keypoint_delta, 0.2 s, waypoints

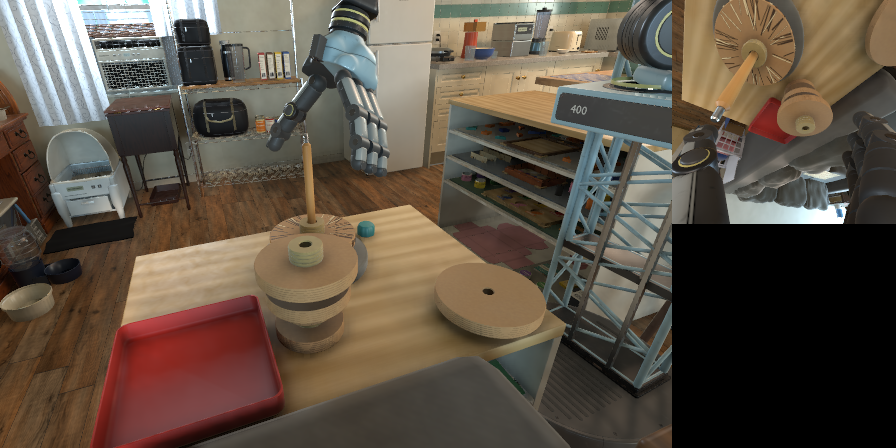R -32 172 580, -27 90 -34, 78 0 -62, 152, tips 0 -100 172, 30 97 175, 0 97 174, -30 97 174. Base. Camera 431, -1 46 89, 100 3 0

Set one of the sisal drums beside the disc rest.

R508499561500501499501500500t500500500i500500500m500501500r500500500 B500500500
